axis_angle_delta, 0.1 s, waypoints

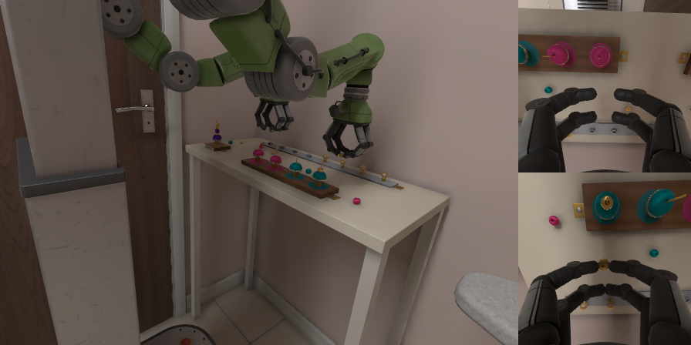R 478 -155 81, 1 0 -100, 1 100 0, 12, tips 19 -14 130, 18 13 130, -18 7 130, -18 -7 130. L 446 101 104, 0 0 -100, 1 100 0, 21, tips 18 19 130, 18 -18 130, -18 -18 130, -18 18 130. Base. Camera -159 -523 257, 63 70 -32, 76 -65 7

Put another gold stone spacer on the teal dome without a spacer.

right position: -5.7 6.7 2.2; rotation: 0.36 0.84 -0.41 1.0; gripper: 1.0; thumb: 0.0 0.0 0.0; index: 0.0 -0.1 0.0; middle: 0.0 -0.1 0.0; ring: 0.0 0.1 0.0
left position: 0.0 -0.1 0.0; rotation: 0.26 0.49 0.84 0.4; gripper: 2.1; thumb: 0.0 0.0 -0.1; index: 0.0 0.0 0.0; middle: 0.0 0.0 0.0; ring: 0.0 0.0 0.0
base: 0.0 0.0 0.0
